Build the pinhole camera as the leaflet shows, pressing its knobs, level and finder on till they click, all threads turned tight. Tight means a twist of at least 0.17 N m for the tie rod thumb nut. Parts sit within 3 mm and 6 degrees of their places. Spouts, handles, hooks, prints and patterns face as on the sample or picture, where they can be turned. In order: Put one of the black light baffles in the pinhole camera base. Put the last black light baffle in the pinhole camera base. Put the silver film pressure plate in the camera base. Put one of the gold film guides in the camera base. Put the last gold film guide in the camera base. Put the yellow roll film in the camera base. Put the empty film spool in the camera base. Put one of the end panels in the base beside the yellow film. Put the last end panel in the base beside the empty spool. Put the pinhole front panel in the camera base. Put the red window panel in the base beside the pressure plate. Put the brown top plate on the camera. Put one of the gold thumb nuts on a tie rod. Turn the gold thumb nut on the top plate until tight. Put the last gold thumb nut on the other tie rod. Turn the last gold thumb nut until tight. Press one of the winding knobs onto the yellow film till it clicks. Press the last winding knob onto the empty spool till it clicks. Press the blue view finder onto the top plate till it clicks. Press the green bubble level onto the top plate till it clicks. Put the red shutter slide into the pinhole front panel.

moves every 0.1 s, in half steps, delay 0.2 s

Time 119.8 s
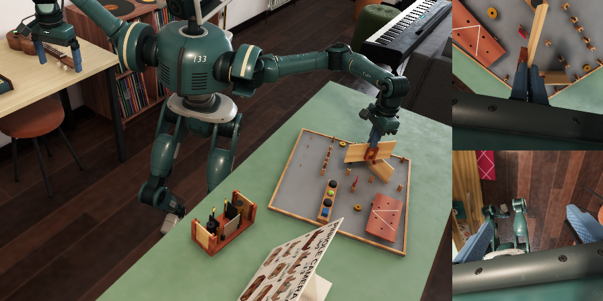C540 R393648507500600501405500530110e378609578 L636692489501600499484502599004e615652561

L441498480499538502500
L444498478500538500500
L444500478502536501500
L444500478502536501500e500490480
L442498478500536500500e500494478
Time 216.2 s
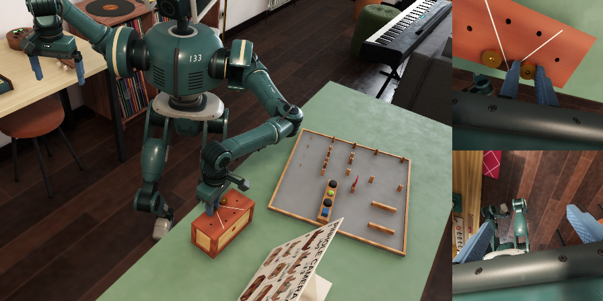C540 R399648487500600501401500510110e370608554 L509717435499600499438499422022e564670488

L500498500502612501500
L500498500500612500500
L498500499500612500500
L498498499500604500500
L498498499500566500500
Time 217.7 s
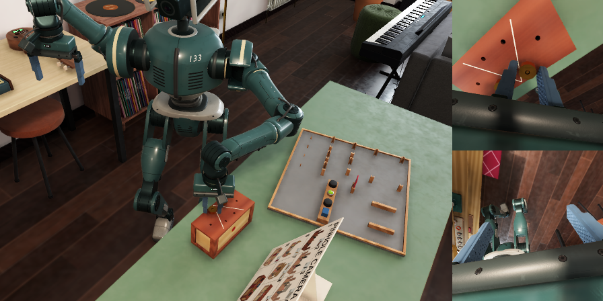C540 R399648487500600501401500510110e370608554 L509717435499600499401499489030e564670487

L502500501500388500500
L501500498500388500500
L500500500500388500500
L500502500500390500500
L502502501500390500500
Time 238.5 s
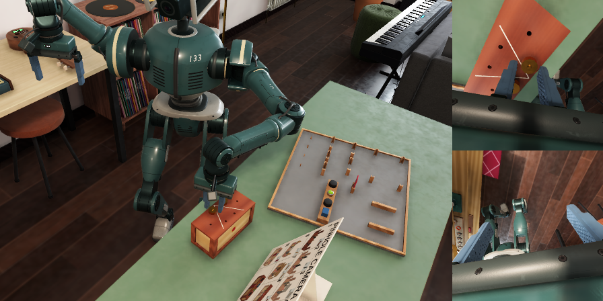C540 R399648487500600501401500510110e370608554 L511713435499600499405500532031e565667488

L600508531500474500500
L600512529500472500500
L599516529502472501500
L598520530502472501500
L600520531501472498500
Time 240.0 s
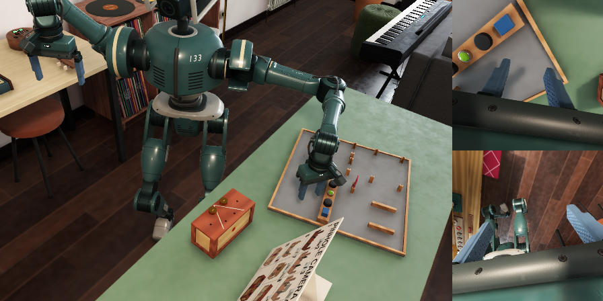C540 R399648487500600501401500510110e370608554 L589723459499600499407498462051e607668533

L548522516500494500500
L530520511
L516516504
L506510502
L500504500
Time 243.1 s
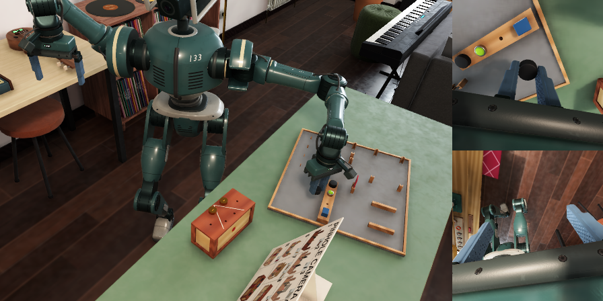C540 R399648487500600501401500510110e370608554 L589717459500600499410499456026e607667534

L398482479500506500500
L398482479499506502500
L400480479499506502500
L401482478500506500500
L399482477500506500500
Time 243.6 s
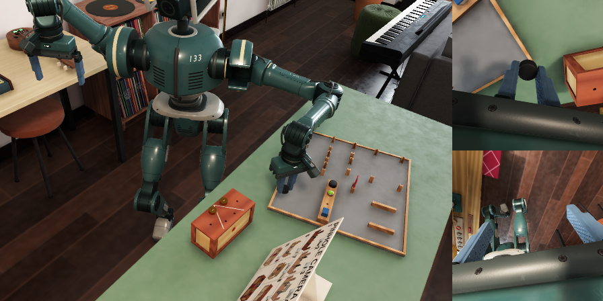C540 R399648487500600501401500510110e370608554 L562711454500600499408499461026e601667520

L400484479502506501500
L408488481e451494447
L418496483499502502500e454490455
L440512488e464500467
L463524491
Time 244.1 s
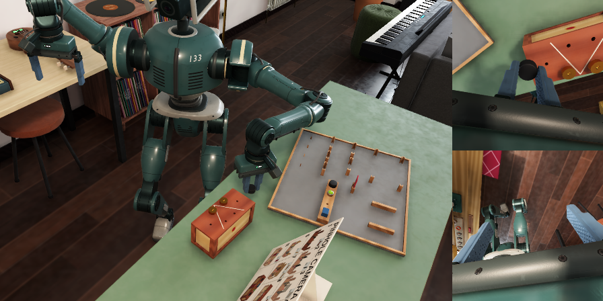C540 R399648487500600501401500510110e370608554 L535707448499600500406499465026e588667504

L483528495500502500500
L494522500
L499512502
hold
hold
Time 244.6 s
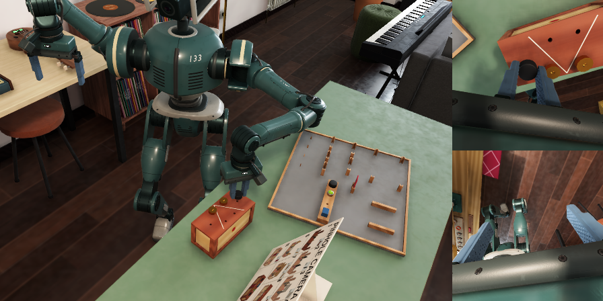C540 R399648487500600501401500510110e370608554 L528713447499600500406499467026e582668499

hold
L500502500
L500504500
L500508500
L500510500
L500510500
L500510500
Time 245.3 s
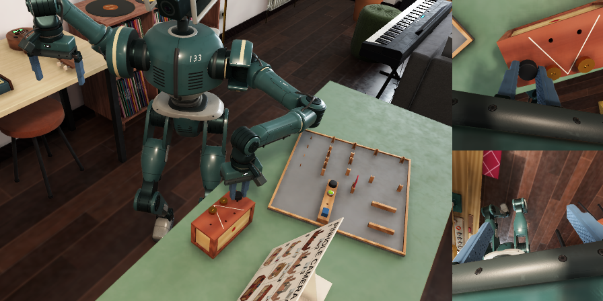C540 R399648487500600501401500510110e370608554 L528714447499600500406499467026e583669499

L500512500
L500512500
L500512500
L500510500
L500506500
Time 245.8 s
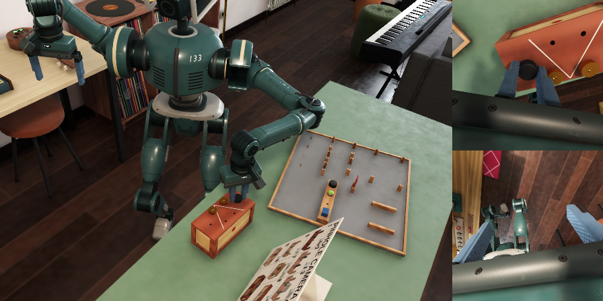C540 R399648487500600501401500510110e370608554 L528717447499600500406499467026e583670499

L500504500
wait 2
L500510500
L500516500
L500522500
L500526500
L500528500
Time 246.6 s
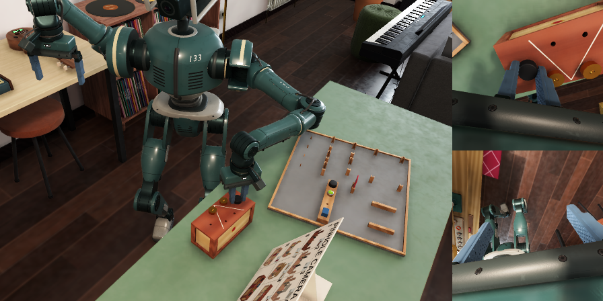C540 R399648488500600501401500510110e370608554 L528718447499600499406499467026e583670499

hold
hold
L500534500
L500540500
L500542500
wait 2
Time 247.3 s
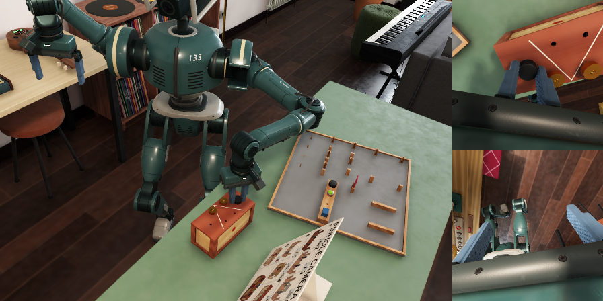C540 R399648488500600500401500510110e370608554 L528718447499600499406499466026e583671499

L500528500
L500518500
L500508500
L500500500
L500498500
L500498500500500500500
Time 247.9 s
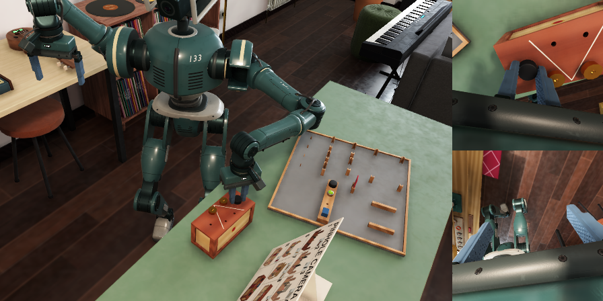C540 R399648487500600501401500510110e370609554 L528718447499600499406499466026e583671499

hold
hold
L500498500500500500510
L500498500500500500508
hold
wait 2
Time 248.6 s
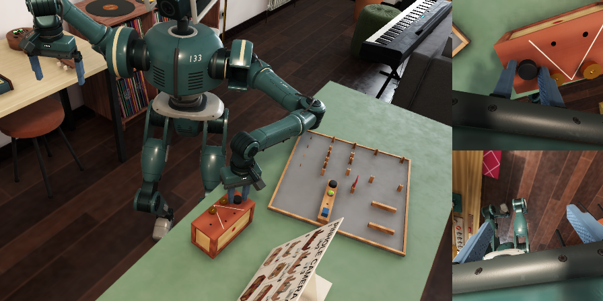C540 R399648487500600501401500510110e370608554 L528718447499600499406499466034e583670499

hold
L500488500
L504474502
L526466511500498500500
L553468524500496500518
L578482535500494500500
L593498542500492500500
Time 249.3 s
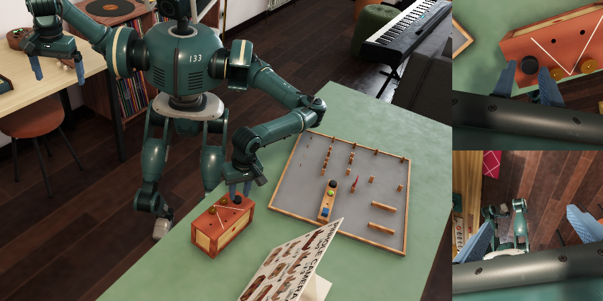C540 R399648487500600501401500510110e370608554 L530713448499600499406499466034e585669500

L601512545500490500500
L601518545500488500500
L599520544500488500500
L599520544503488499500
L599520544503488499500
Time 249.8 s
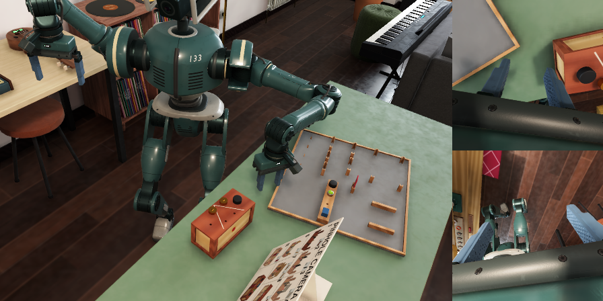C540 R399648487500600501401500510110e370608554 L555713459499600499409498458052e600668519

L599520544500488500500
L599520544500488500500
L599520544500488500500
L599520544500488500500
L597522543501490498500
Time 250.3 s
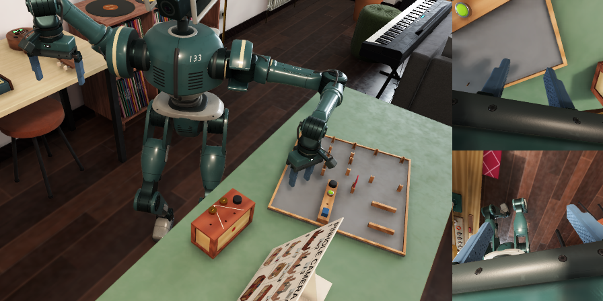C540 R399648487500600501401500510110e370608554 L582718471499600499414499448052e609666541

L591524541501490498500
L582524537500492500500
L567524531500494500500e503498534
L551522524
L531520513
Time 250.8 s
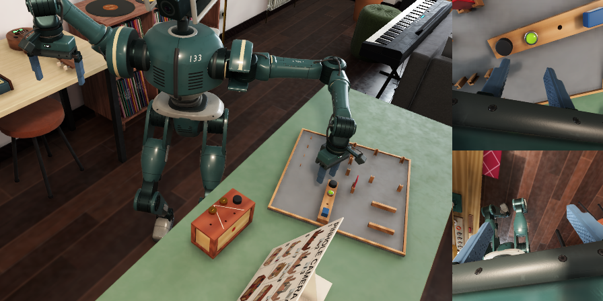C540 R399648487500600501401500510110e370608554 L607725482499600499420499440052e611662557

L516518509
L506512502
hold
L498500499
hold
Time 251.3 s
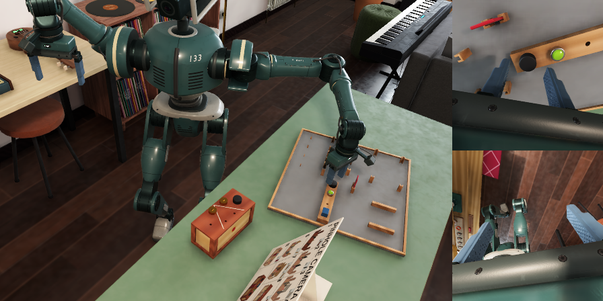C540 R399648487500600501401500510110e370608554 L615730485499600499420499439052e611662560

L500502500500500500484
L500508500
L500514500
L500520500
L500524500
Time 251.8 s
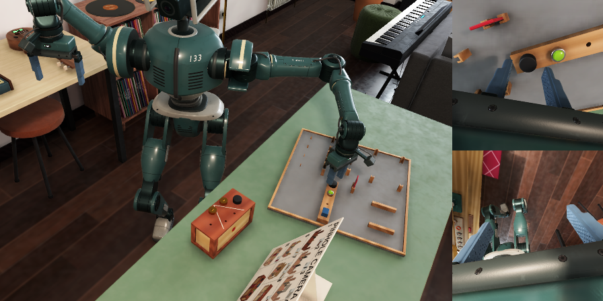C540 R399648487500600501401500510110e370608554 L615730485499600499420499439041e611662560

L500520500
L500512500
hold
hold
L500500500500500500464
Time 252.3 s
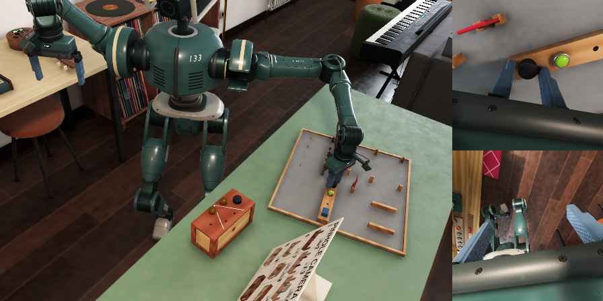C540 R399648487500600501401500510110e370608554 L615735485499600499420499439036e611663559

hold
hold
hold
hold
hold
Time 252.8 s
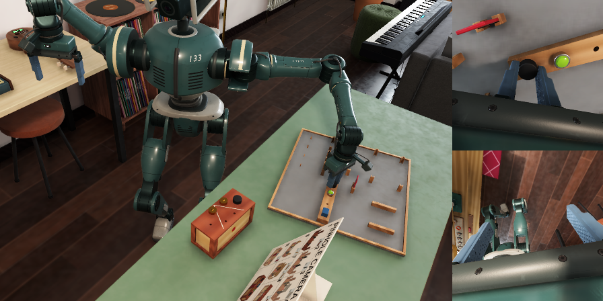C540 R399648487500600501401500510110e370608554 L615735485499600499420499439026e611663559

L500486500
L498468499
L495442496
L488424493
L467416480500498500500
L447420467
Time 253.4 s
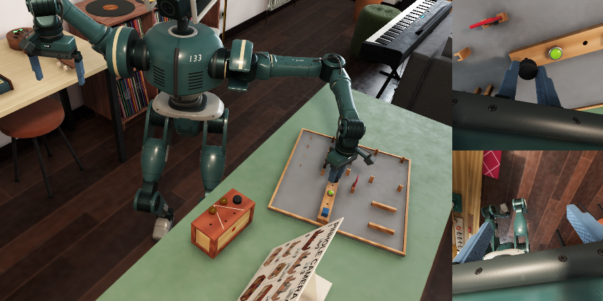C540 R399648487500600501401500510110e370608554 L614726485499600499420499439025e611662560

L427438456
L415458449
L406476445
L404488444500498500500
L404496444
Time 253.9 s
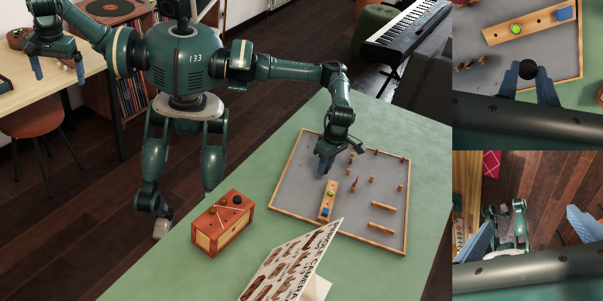C540 R399648487500600501401500510110e370608554 L596709474500600499421499439025e611664550

L404500444e476508418
L402502444e470504416
L404502444e463504417
L405500442500498500500
L405498442
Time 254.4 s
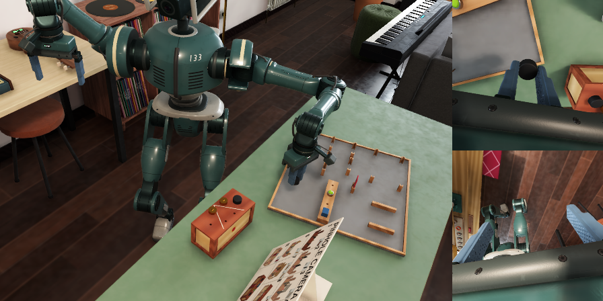C540 R399648487500600501401500510110e370608554 L570708459500600499422499438025e605666528

L404500444
L403500446
L404500444497498501500
L404500444
L404500444
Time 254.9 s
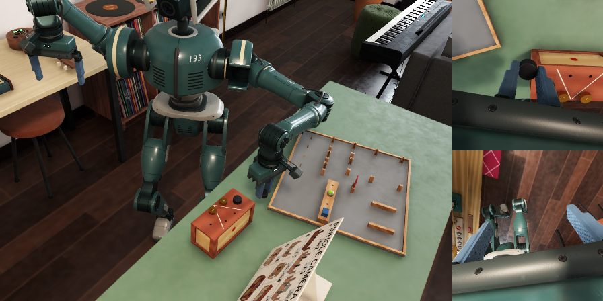C540 R399648487500600501401500510110e370608554 L544708444500600500422500437025e590668506

L404502444500500500500
L410504447
L418506452
L432510460
L448514469
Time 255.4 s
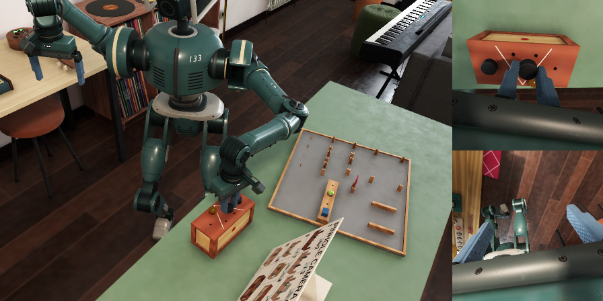C540 R399648487500600501401500510110e370608554 L518709429500600500423500436025e567667489

L469516480
L487518490
L497512497
hold
hold
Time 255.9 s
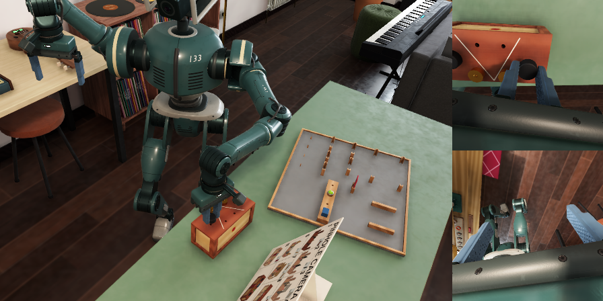C540 R399648487500600501401500510110e370608554 L509713423499600500423499436025e553668484

L500500500
L497504501
L497506501
L499508502
L500510500
L500512500
L500512500
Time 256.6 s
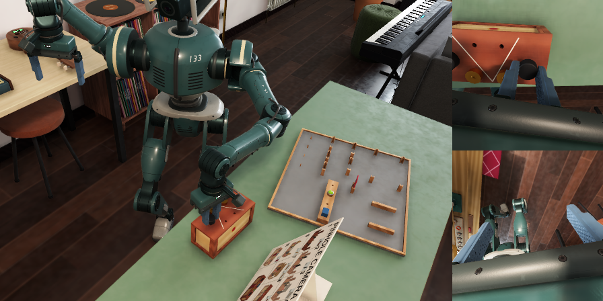C540 R399648487500600501401500510110e370608554 L508714424499600499423499436025e553668484

L500514500
L501512498
L500510500
L500508500
hold
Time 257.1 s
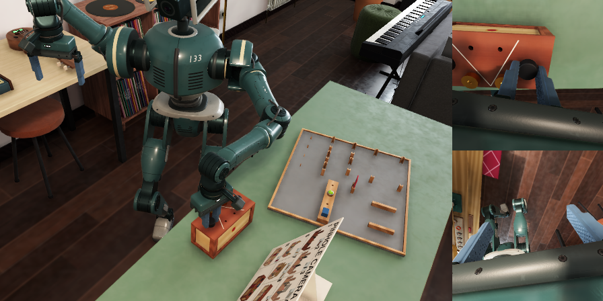C540 R399648487500600501401500510110e370608554 L508717424499600500423499436025e553670484

hold
L500512500500498500500
L500518500
L500524500
L500530500
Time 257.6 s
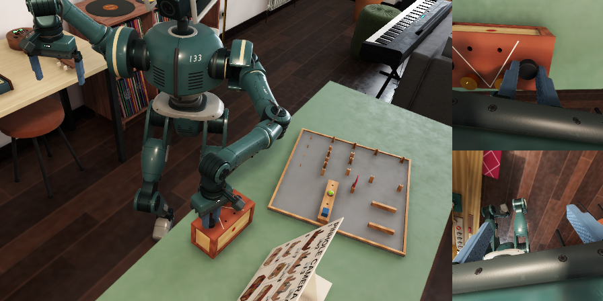C540 R399648487500600501401500510110e370608554 L508718424499600499423499436025e554670484

L500536500
L500542500
hold
hold
L500552500
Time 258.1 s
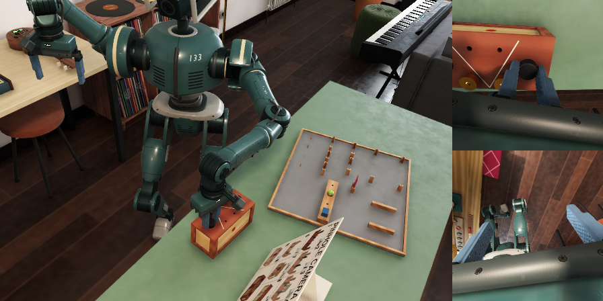C540 R399648488500600500401500510110e370608554 L508718424499600498423498436025e554671484

L500556500
L500558500
hold
hold
hold
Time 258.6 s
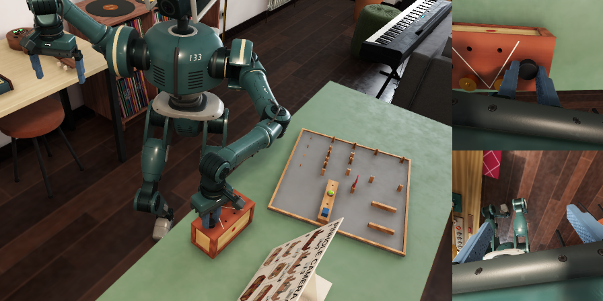C540 R399648489500600500401500510110e370608554 L508718424499600497424498436026e554671484

L500540500
L500526500
L500512500
L500500500
L498498499
hold
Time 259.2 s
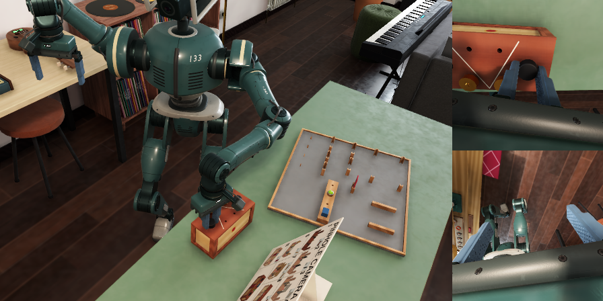C540 R399648488500600501401500510110e370609554 L508718424499600498423498436026e554671484

hold
hold
hold
L500498500501500498510
L500498500501500498508
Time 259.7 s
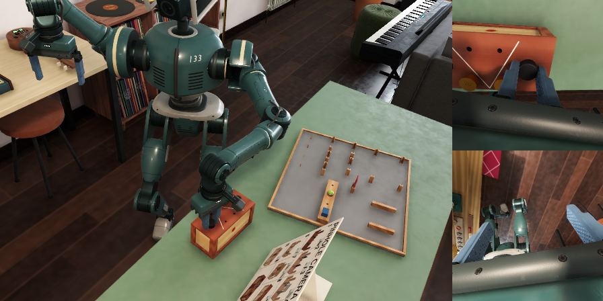C540 R399648487500600501401500510110e370608554 L508718423499600499423498436026e554671484

hold
hold
hold
hold
L500488500
L504474502
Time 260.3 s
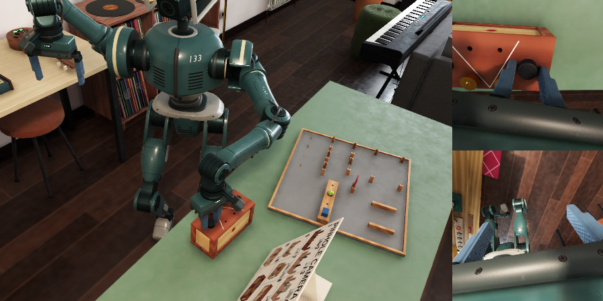C540 R399648487500600501401500510110e370608554 L508718423500600499423499436034e553670484

L516458504
L535450510499498502500
L563462520499492502500
L588482528502488501517
L600502531503486499500
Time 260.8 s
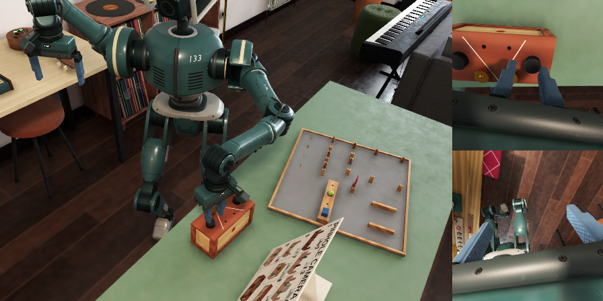C540 R399648487500600501401500510110e370608554 L512710425499600499424499435034e557667485

L600512531500484500500
L598518530500482500500
L596522530500482500500
L596524530500484500500
L599522529502484501500
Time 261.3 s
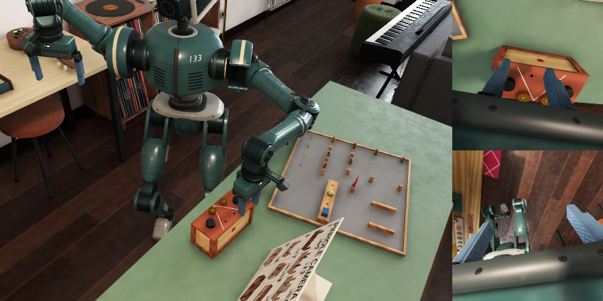C540 R399648487500600501401500510110e370608554 L537709433499600499434498425051e579668496

L598522530503484499500
L598522530501484498500
L598522530500484500500
L598522530500484500500
L597524528500484500500
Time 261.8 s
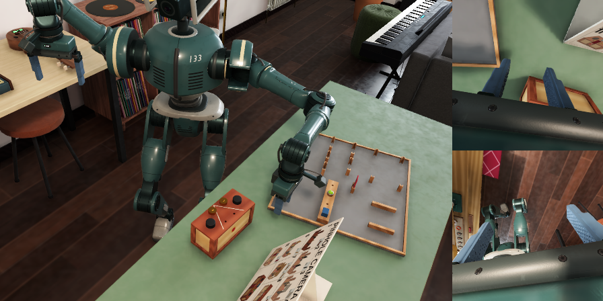C540 R399648487500600501401500510110e370608554 L564716441499600499446499416051e594670510

L595524527500484500500
L588524528500486500500
L578524526501488498500
L563524520
L548524514500496500500
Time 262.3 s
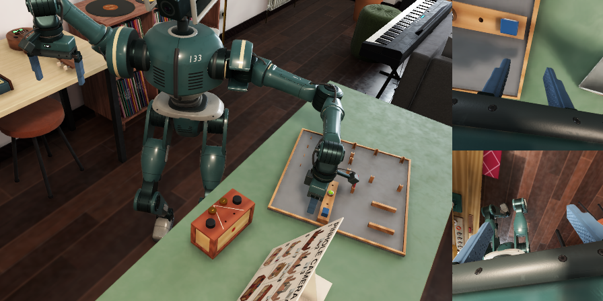C540 R399648487500600501401500510110e370608554 L590722449499600499459498409051e603671524

L529520508
L515516506
L504510502
L500504500
hold
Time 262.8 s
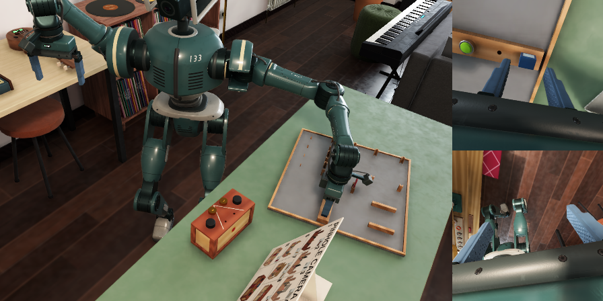C540 R399648487500600501401500510110e370608554 L601728452499600499462499407051e605671528

hold
L500508500500500500483
L500518500500502500500
L500526500
L500528500
L500522500
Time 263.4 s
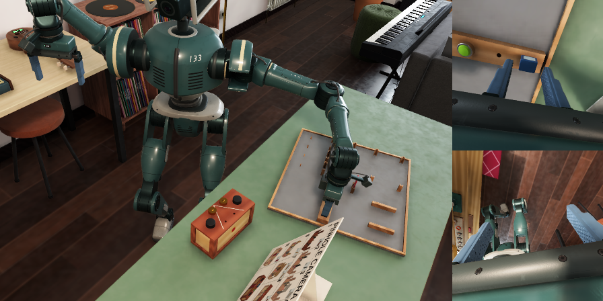C540 R399648487500600501401500510110e370608554 L601730452499600499462499408039e605671528

L500514500
L500508500
hold
hold
L500498500500500500467
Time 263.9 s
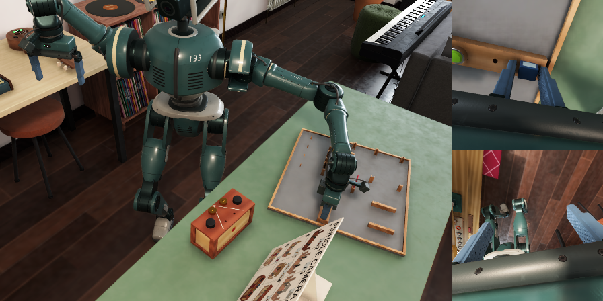C540 R399648487500600501401500510110e370608554 L601735452499600499461499408034e604673528

hold
L500500500
hold
hold
hold
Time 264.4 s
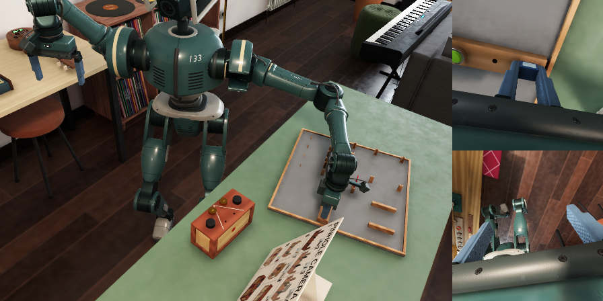C540 R399648487500600501401500510110e370608554 L601735452499600499461499408025e604673528

L500488500
L494476500
L473466493500502500500e498486490
L447464486500504500500
L423464481500508500500
L410468477500510500500
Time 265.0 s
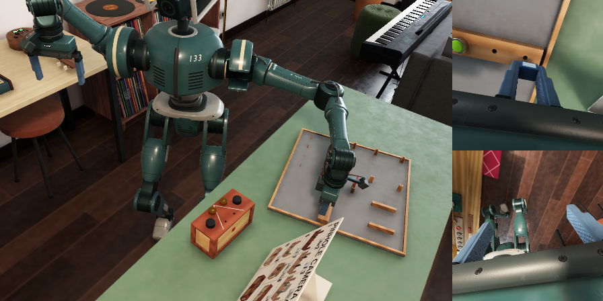C540 R399648487500600501401500510110e370608554 L597730451499600499461499408025e604671527

L404470477500512500500
L401472478500514500500
L401474478500514500500
L402476476500514500500
L402476476500514500500
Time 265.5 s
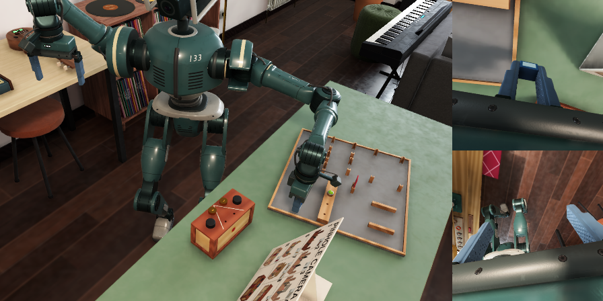C540 R399648487500600501401500510110e370608554 L572721445499600499451499413025e599671518

L399476477500512500500
L401476478499512502500
L403478478499514502500
L411482480500512500500
L419486481500510500500e450486459
